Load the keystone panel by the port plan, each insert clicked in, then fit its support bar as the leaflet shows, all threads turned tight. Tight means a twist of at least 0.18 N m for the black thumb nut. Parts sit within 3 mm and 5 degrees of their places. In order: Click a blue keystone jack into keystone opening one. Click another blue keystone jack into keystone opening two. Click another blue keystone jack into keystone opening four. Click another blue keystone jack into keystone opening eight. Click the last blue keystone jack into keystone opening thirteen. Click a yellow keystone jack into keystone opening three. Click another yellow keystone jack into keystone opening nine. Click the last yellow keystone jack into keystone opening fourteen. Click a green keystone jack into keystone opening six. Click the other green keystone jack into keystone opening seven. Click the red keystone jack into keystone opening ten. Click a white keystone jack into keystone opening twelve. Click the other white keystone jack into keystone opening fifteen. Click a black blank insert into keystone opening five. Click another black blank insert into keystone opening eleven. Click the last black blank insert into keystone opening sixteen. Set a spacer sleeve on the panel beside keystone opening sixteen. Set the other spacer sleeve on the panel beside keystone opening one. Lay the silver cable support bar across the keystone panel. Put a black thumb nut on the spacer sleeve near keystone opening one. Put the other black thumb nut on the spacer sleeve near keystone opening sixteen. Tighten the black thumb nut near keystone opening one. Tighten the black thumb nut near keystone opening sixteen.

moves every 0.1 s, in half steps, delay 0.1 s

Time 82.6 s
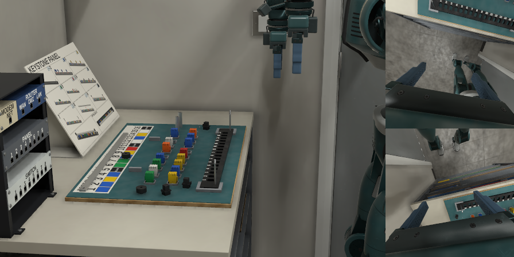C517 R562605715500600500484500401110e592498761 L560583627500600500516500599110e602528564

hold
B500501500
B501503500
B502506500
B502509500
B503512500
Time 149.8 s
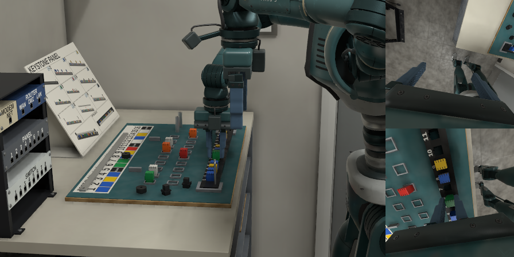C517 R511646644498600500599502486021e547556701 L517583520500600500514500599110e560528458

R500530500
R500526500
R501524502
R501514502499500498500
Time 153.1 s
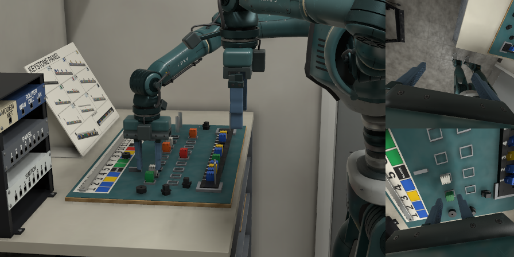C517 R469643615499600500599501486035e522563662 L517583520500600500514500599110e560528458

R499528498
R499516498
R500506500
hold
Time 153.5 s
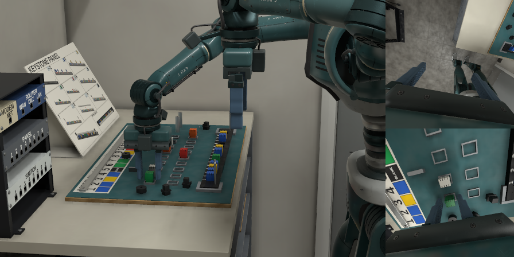C517 R469648615499600500599501486035e522565661 L517583520500600500514500599110e560528458

hold
R500500500500500500465
hold
hold
hold
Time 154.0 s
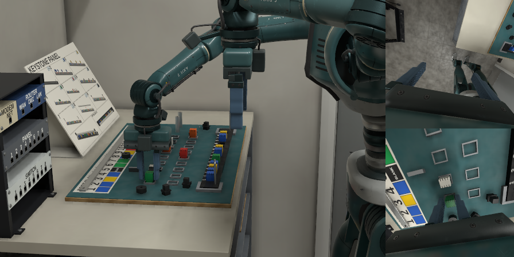C517 R469648615499600500599501486022e522566661 L517583520500600500514500599110e560528458

hold
hold
R500492500
R500476500
R515458514
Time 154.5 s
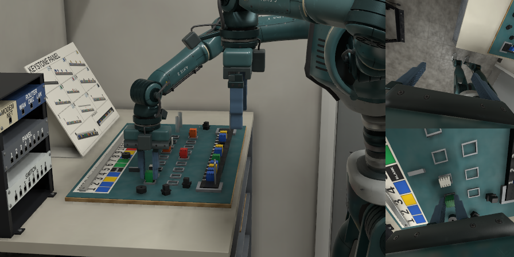C517 R468646615499600500599501486021e522564661 L517583520500600500514500599110e560528458

R544442534
R568438554
R582450566
R588466573
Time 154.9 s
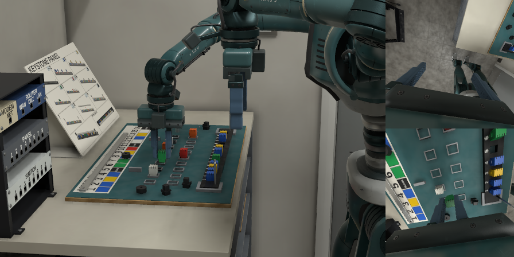C517 R481634625498600500599502486021e529554679 L517583520500600500514500599110e560528458

R591476574
R593486573e568472581
R593494575e575484577
R587516569e574502569
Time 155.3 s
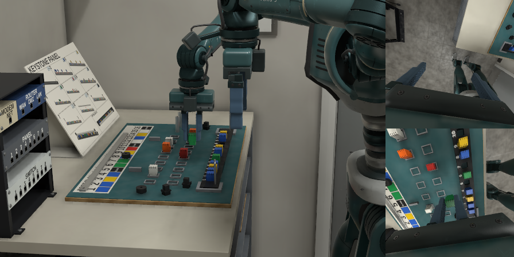C517 R500630641498600500599502486021e544549698 L517583520500600500514500599110e560528458

R576546562e563518551
R554558544
R523556520
R506542505
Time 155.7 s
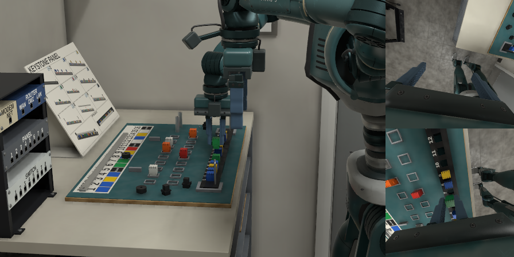C517 R512641651499600500599501486021e553553705 L517583520500600500514500599110e560528458

R500520500
hold
hold
R500506500
R500512500
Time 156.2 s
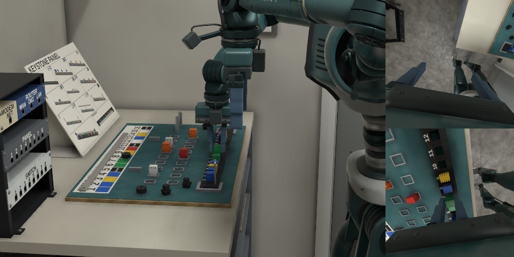C517 R512643651499600500599501486021e552555705 L517583520500600500514500599110e560528458

R500518500
R499520503
R499526503
R500530500
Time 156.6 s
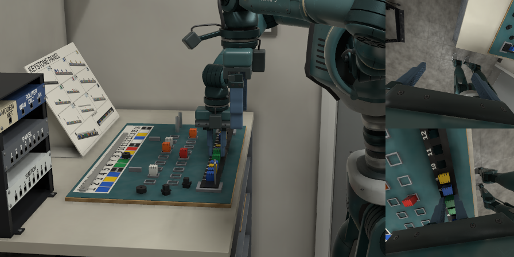C517 R512647651499600500599501486021e551557704 L517583520500600500514500599110e560528458

R500526500
R501524502
R501514502
R501504502
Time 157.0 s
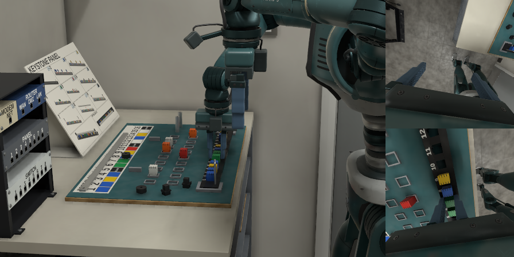C517 R512648651498600500599502486021e551557704 L517583520500600500514500599110e560528458

R500502500
hold
R500502500
hold
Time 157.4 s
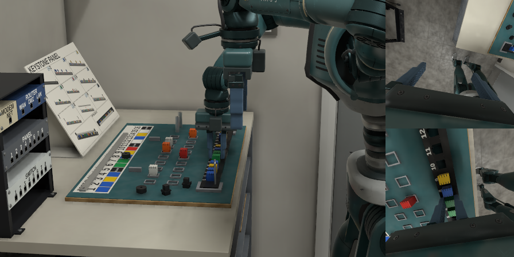C517 R512648651499600500599501486021e551557704 L517583520500600500514500599110e560528458

R500502500500500500514
hold
hold
hold
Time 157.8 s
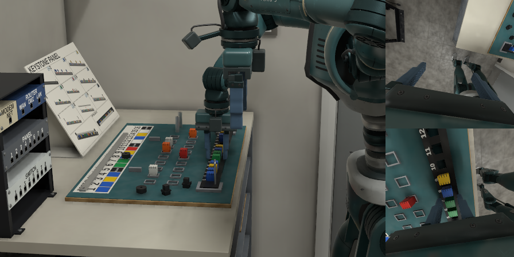C517 R512648651499600500599501486035e551557704 L517583520500600500514500599110e560528458

R500492500
R500460500e508476506 Le500500500
R494430502e513462508
R471438509e505470503
